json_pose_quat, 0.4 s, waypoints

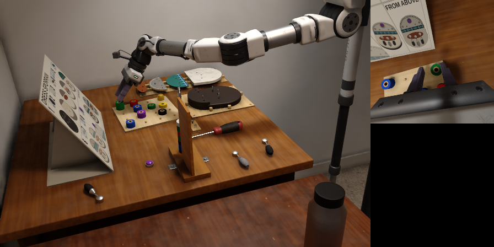R 1012 -95 67, 58 18 -80, 30 -95 0, 40. Base. Camera 720 1258 659, 3 -88 -48, -100 0 -7
{"arm": {"position": [1.012, -0.095, 0.067], "rotation": [0.049, -0.937, -0.145, -0.315], "gripper": 0.040}, "base": [0.000, 0.000, 0.000]}

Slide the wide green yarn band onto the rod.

{"arm": {"position": [1.018, -0.101, 0.066], "rotation": [0.048, -0.936, -0.145, -0.318]}}
